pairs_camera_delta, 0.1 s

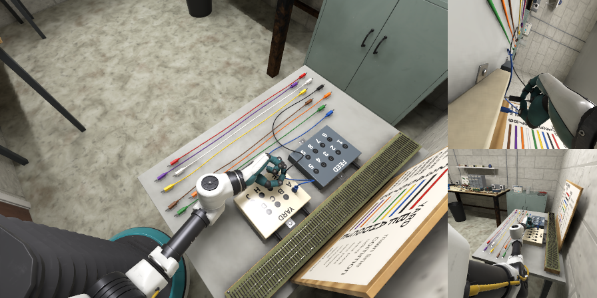R 178 76 646, 95 31 8, 28 -92 29, 0, tips 15 41 106, 20 55 109, 7 45 63, -10 43 56, -22 42 51. Base. Camera 694, -5 -47 -88

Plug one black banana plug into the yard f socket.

position x=-2 y=+14 z=+11 rotation rx=-0.8 ry=-0.9 rz=+0.4 thumb thumb_x=+4 thumb_y=+10 thumb_z=-7 index index_x=+1 index_y=-13 index_z=-8 middle middle_x=+0 middle_y=+0 middle_z=+0 ring ring_x=+0 ring_y=+0 ring_z=+0 little little_x=+0 little_y=+0 little_z=+0 | base forward=+0 left=+0 turn_left=+0.0
